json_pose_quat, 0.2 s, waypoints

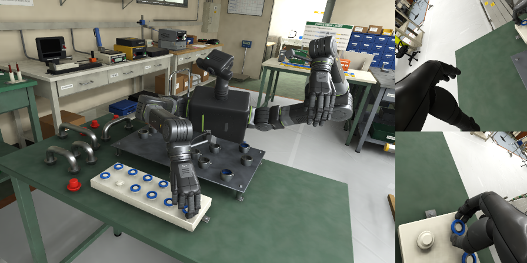R 739 -2 898, 0 0 -100, 87 50 0, 28, tips 15 25 125, 24 68 125, 6 68 126, -10 40 66, -21 39 59. L 473 315 1135, 0 0 -100, -100 0 0, 96, tips 15 12 123, 21 -106 124, 4 -106 125, -13 -107 122, -28 -104 102. Base. Camera 1306 93 1411, -89 -14 -43, -19 98 8
{"right": {"position": [0.739, -0.002, 0.898], "rotation": [0.001, 0.499, 0.866, 0.000], "gripper": 0.028, "thumb": [0.015, 0.025, 0.125], "index": [0.024, 0.068, 0.125], "middle": [0.006, 0.068, 0.126], "ring": [-0.010, 0.040, 0.066], "little": [-0.021, 0.039, 0.059]}, "left": {"position": [0.473, 0.315, 1.135], "rotation": [0.002, 0.707, -0.707, 0.001], "gripper": 0.096, "thumb": [0.015, 0.012, 0.123], "index": [0.021, -0.106, 0.124], "middle": [0.004, -0.106, 0.125], "ring": [-0.013, -0.107, 0.122], "little": [-0.028, -0.104, 0.102]}, "base": [0.000, 0.000, 0.000]}

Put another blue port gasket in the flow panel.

{"right": {"gripper": 0.010, "thumb": [0.016, 0.038, 0.121], "index": [0.023, 0.062, 0.123], "middle": [0.006, 0.063, 0.123], "ring": [-0.010, 0.040, 0.063], "little": [-0.021, 0.039, 0.056]}, "left": {"position": [0.473, 0.316, 1.134], "rotation": [0.000, 0.707, -0.707, -0.001]}}
